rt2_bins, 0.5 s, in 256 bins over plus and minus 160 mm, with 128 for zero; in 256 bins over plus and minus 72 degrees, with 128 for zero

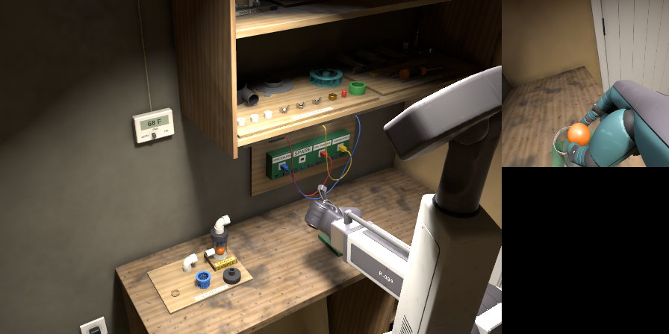R 664 82 150, 74 -12 -66, -16 -99 0, 10, tips 17 24 122, 15 66 123, 7 33 70, -8 29 64, -17 31 57. Base. Camera -612 549 1160, 84 -10 -53, -11 -99 0

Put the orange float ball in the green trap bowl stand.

0 128 120 128 128 128 126 255 127 128 128 128 128 128 128 128 128 128 128 128 128 128 128 128 128 128
